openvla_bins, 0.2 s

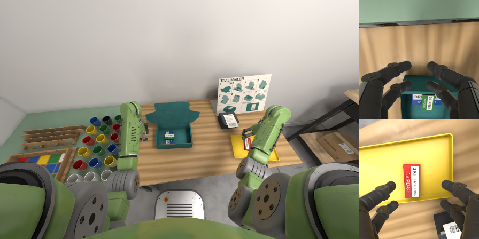R 462 122 770, 0 58 81, -98 -16 11, 73, tips 19 -45 146, 18 44 147, -18 44 146, -18 -45 146. L -228 103 764, 0 58 81, -5 -81 58, 24, tips 19 20 147, 18 -20 146, -18 -20 147, -18 21 147. Base. Head 0 54. Camera 807, 0 -58 -81

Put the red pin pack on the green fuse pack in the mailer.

138 130 127 128 127 129 148 128 128 128 128 128 128 128 128 128 128 128 128 128 128 128 128 128 128 50 128 128 128 128 128 128 128 128 128 128 128 128 128 128 128 128 128
